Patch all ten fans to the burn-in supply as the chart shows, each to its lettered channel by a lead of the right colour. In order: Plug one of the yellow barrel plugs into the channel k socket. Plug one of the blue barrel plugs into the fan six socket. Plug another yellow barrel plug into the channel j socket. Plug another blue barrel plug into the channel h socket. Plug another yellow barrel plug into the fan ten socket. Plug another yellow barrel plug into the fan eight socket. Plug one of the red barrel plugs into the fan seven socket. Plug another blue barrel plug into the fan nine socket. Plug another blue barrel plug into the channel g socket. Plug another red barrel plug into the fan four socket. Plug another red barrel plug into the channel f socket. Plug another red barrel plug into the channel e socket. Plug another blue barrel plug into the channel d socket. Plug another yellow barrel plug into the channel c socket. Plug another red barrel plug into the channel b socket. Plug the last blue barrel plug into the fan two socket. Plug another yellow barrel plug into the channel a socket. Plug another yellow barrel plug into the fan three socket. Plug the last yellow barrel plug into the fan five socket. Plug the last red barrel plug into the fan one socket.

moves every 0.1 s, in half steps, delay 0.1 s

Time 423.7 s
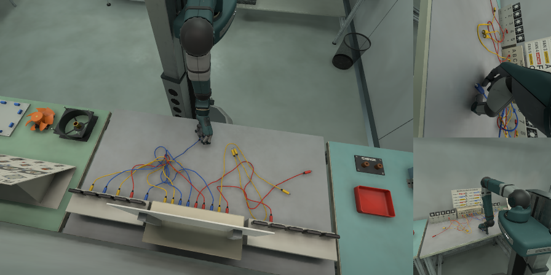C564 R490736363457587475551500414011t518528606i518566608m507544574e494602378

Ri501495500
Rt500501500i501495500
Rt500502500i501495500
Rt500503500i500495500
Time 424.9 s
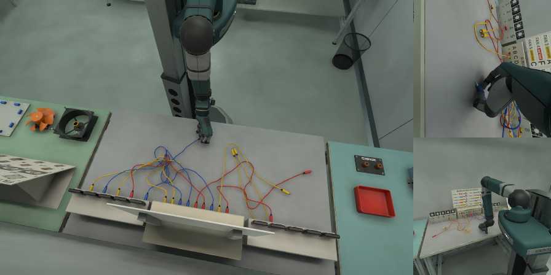C564 R491736364463591482543499410002t518534606i518557608m507544570e493600379

R506500501511534470500
R507502503510540466500
R507502503507544465500
R508500501506544467500
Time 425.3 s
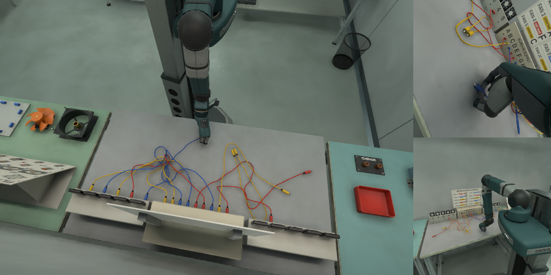C564 R493736365484599496514499401001t518534606i518557608m507544568e492597379

R508500501503544466500
R508502501499544467500
R507502500496544466500
R507502500493544466500
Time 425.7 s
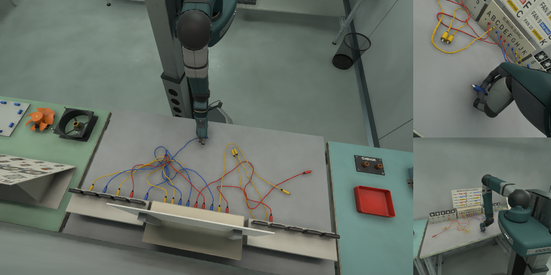C564 R496737365509600497481499402001t518534606i518557608m507544568e492598379

R509502499489544466500
R509502499486542466500
R507502500483540466500
R506502498480536468500
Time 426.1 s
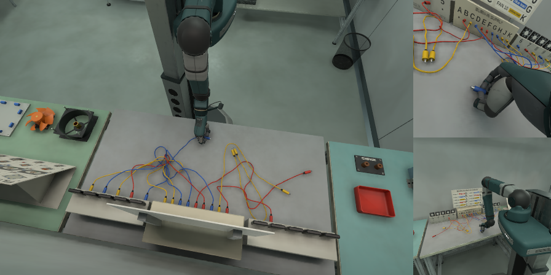C564 R498737364531593481451499413001t518534606i518557608m507544568e492604378

R505502497479530471500i500497498
R503502498482526474500t500502499i501496498m500500499
R503502498485518479500
R502502499487512485500m500500498
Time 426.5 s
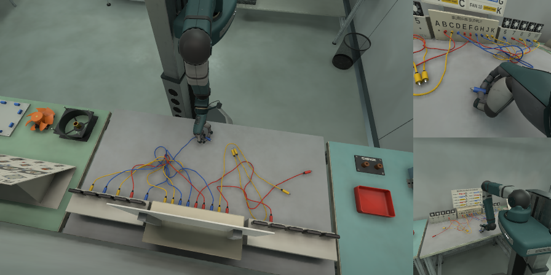C564 R500736363542583464435500424001t518534606i519556608m507544568e492610378

R502502499491508491500
R500502500495506493500
Rt500502500
R500500500t500501500i500497499m500500501
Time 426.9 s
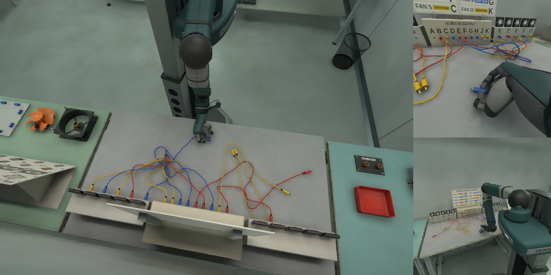C564 R500736363545578457431500428001t518534606i519556608m507544566e492614378

hold
Rt500502499
hold
Rm500500499
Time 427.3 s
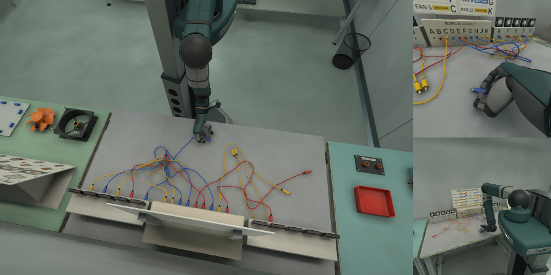C564 R500736363545578457431500428001t517534606i519556608m507544567e492614378

Rt501504498i501495497
Rt501509496i502491495
R500498500t502512494i503488493
R500488497t501509496i502492495m500501498
R499474491t500506497i501493496
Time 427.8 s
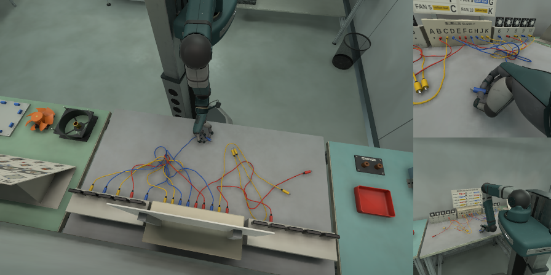C564 R500736363545578457431500428000t518534606i519556608m507544566e492613378

R499462478m500501497
R502458464
R504462446499498498500
R503470432
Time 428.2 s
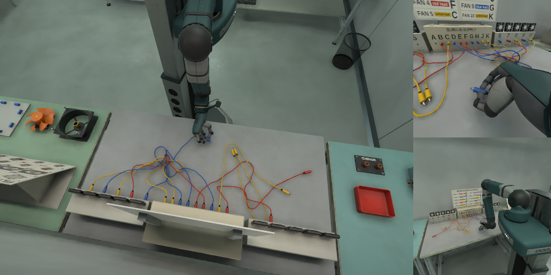C564 R500728357546578457431500427001t518534606i519555608m507545563e493603378

R505474431
R503478439497498500500
R503482452
R501486463
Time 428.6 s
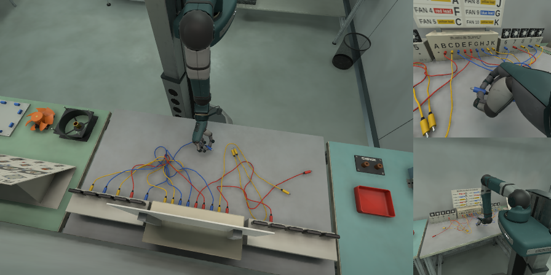C564 R501723344546577457432500427001t518534606i519556608m507545563e494597379

R502492474
R501494484
R500498493
hold
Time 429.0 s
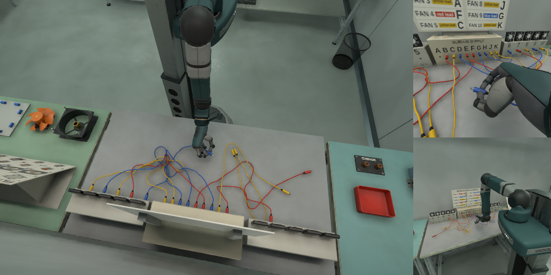C564 R501721338547577457432499426001t518534606i519556608m507545563e494595380

hold
hold
B502500500
B510500500
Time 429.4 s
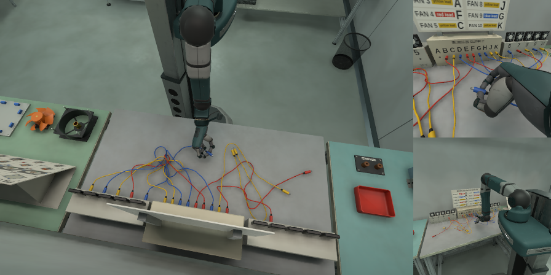C564 R501721338547577456432499426001t518534606i519556608m507545563e494595379

B521500500
B532500500
B542500500
B551500500
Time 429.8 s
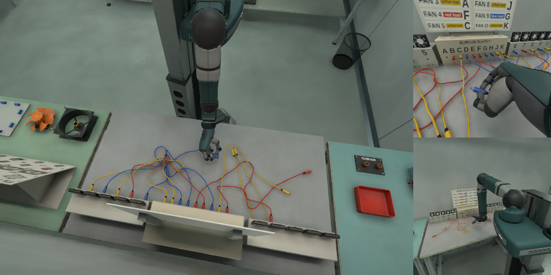C564 R511721334547577456432499426001t518534606i519556608m507545563e502595376

B557500500
B562500500
B565500500
B567500500
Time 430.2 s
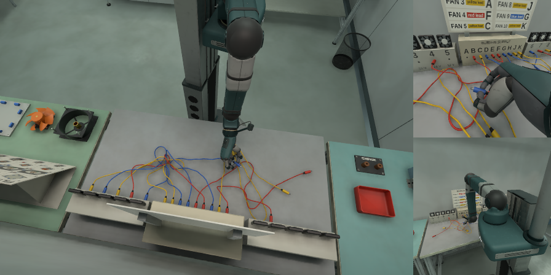C564 R538721322547577456432499426001t518534606i519556608m507545563e531595364

B566500500
B563500500
B559500500
R498498501 B553500500
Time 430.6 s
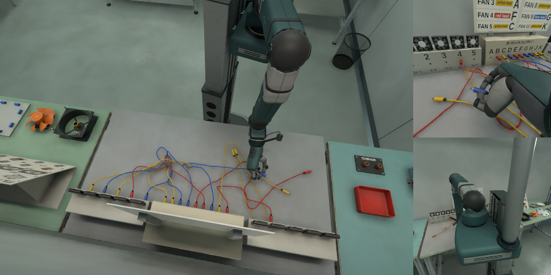C564 R561721313547577457432499426001t517534606i519556608m507545563e550595356

B545500501
B535500501
B525500500
B514500500
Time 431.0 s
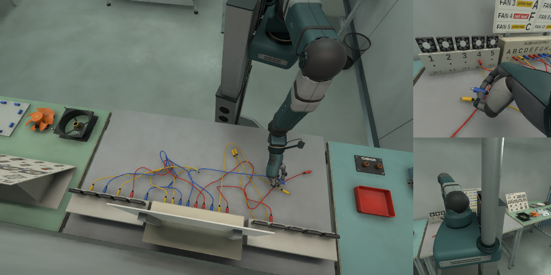C564 R579721305546577457432499426001t517534606i519556608m507545563e571595347

hold
hold
hold
hold
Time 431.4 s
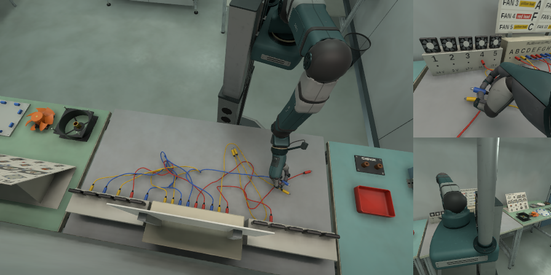C564 R579721305547577457432499426001t517534606i519556608m507545563e572595347

hold
R509500489500498500500
R518500477500496500500
R529500468500494500500
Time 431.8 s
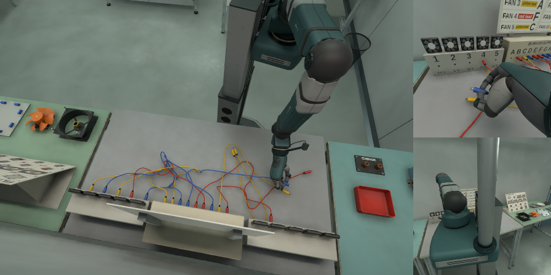C564 R581721303547577457434499425001t517534606i519556608m507545563e574595347

R536500460500492500500
R539500455499492498500
R539498455499492498500
R539498455500494500500
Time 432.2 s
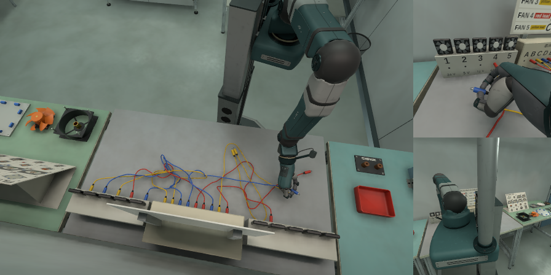C564 R590721293550577460438500422001t517534606i519556608m507545563e579595347

R536498457500494500500
R531500464500494500500t501507497
R524500471
R516498481500498500500
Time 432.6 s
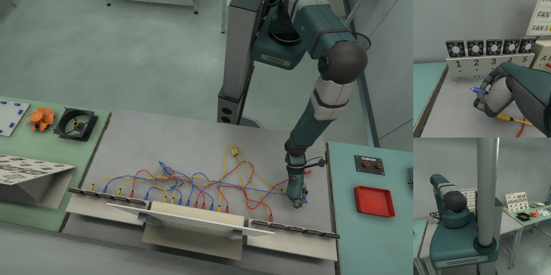C564 R596721285552576462441500419001t517534606i519556608m507545563e582597347

R512498489
R505500494500500500500
hold
hold
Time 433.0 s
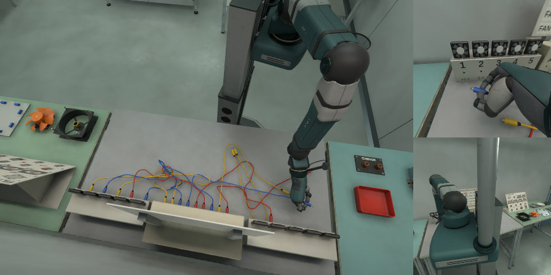C564 R598721284553576463442500419001t518534606i519556608m507545563e583597347

hold
hold
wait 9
R513500491500498500500
R529500482499496498500
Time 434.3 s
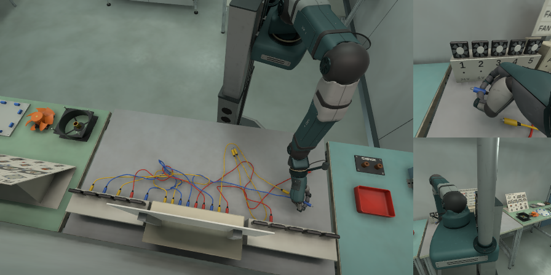C564 R599721283553576463442500418001t518534606i519556608m507545563e584597347

R539502475500496497500
R539502472503500493500
R518502480510512483500
R496502491519526472500
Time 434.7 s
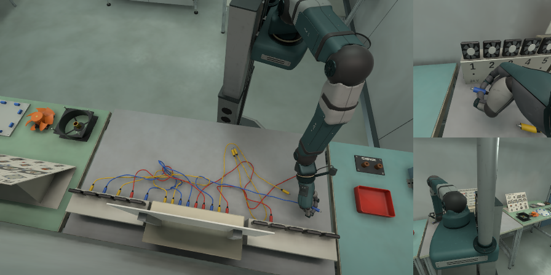C564 R606722278557574464441507419001t518534606i519556608m507545563e587599347

R484502494523538464500
R480502497526544460500t501508496i502492496
R479502498528548460500t501510495i502491495
R479504498529550462500t501511494i502490493
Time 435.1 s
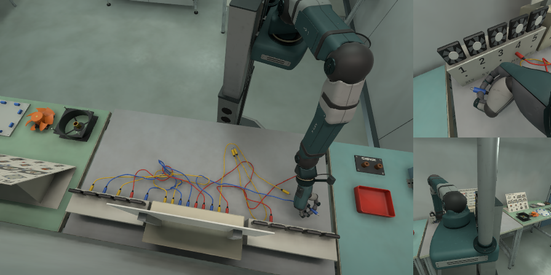C564 R603722277565563458426540445001t518534606i519556608m507545563e586596347

R479504498528552463500t502513493i502488492
R479502498529554465500t502514492i503487491
R480500497529554468500t502515492i503486491
R482502498526552472500
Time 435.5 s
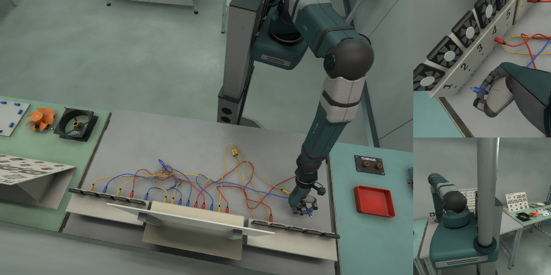C564 R599722276563556446426565482001t518534606i519556608m507545563e585595347

R484502499523548477500
R488502496519540482500
R488506489514528488500t501513493i503488492
R487510482510518493500t501508496i502491495m500500499
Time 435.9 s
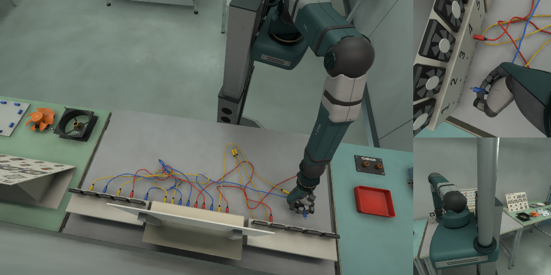C564 R596723275552556436438577516001t518535606i519556608m507545563e584594347

R490512483505510497500t500506497i501493496
R492510486
hold
R499500498
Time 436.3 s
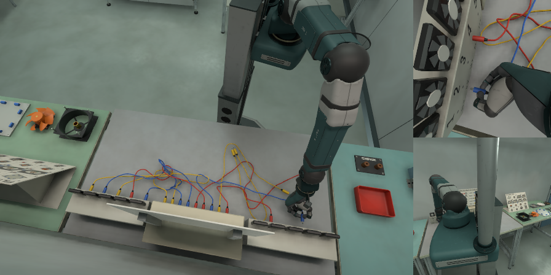C564 R594725272549557434441577522001t518534606i519556608m507545562e584597347

hold
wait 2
R499502496494504499500
R497502490489508495500
R499502488488508496500
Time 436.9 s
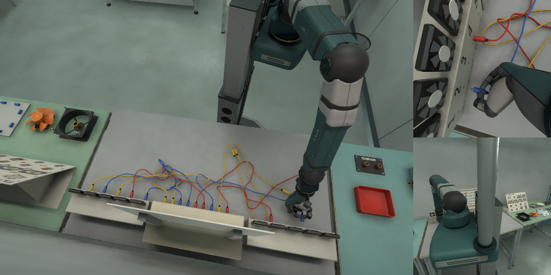C564 R594725271549555432442578521001t518534606i519556608m507545562e583598346

R499500488488506496500t501508496m500500501
R499500488
R496500488
R496500488
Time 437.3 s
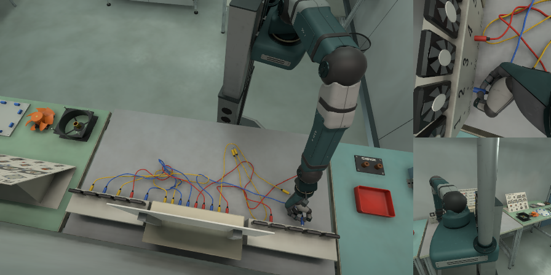C564 R593725268547549427444581518001t518534606i519556608m507545563e583600346

R498500487
R499498488
R497498490t501509496i502491495
R497498490t501510495i502490494
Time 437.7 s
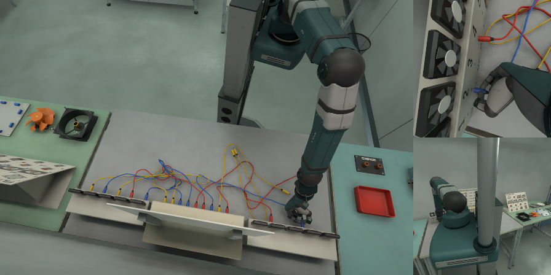C564 R593725266547549427444581518001t517535606i519556608m507545563e583601346

Rt502512494i502488493
Rt503513493i503487492
Rt503515492i502485491
hold
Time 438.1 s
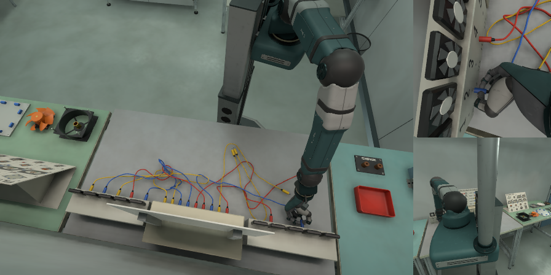C564 R593725266547549427444581518001t516535606i521556608m507545563e583601346

hold
R501500492502502499500
R501498487503504498500
R500496483503504498500
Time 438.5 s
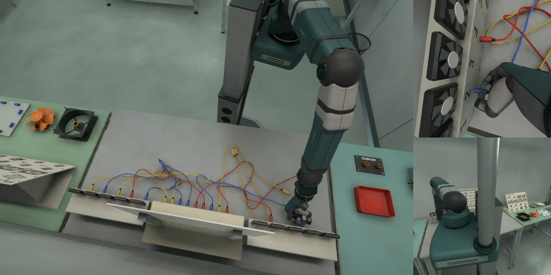C564 R593725266547549427444581519000t516535606i519556609m507545563e583601346

R501496480503504498500
R501498480503504498500
R499498481
R500498486502502499500
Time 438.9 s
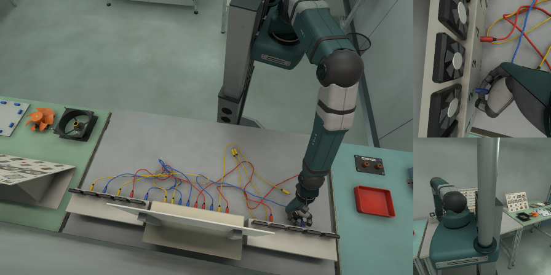C564 R593725264545551427446581523000t515535605i519556609m507545563e583602346

hold
hold
R500498493
R502498499
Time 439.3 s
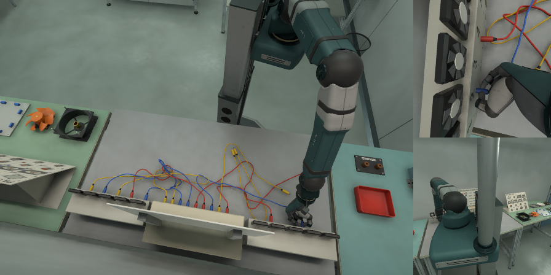C564 R593725264545551427447581524000t515535605i519556609m507545563e583602346

R503498500
R502498503
R502498503t503513493i502486491
R501498504500498500500t503511494i502488492
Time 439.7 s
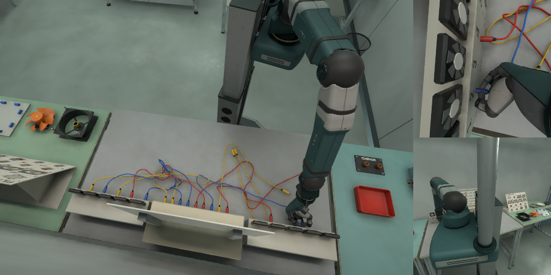C564 R593725264545551426447581524000t516535606i519556609m507545563e583601346

Rt503507496i501492494m500499502
Rt502500500i500501497m499499506
Rt501496501i499507499m499499510
Rt501494502i499507500m499500510
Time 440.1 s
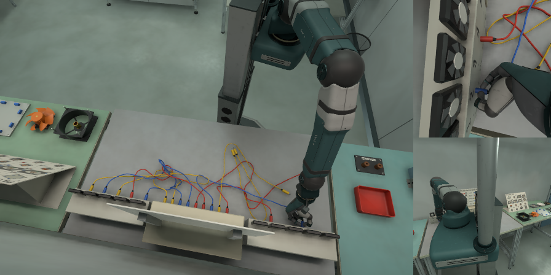C564 R593724264545551427446581523001t517535606i518558607m506544567e583601346

Rt500495501i499506500m500500507
Rt500498500m500501505
Rt500500499i500501500
R502502499500500500500i500499500
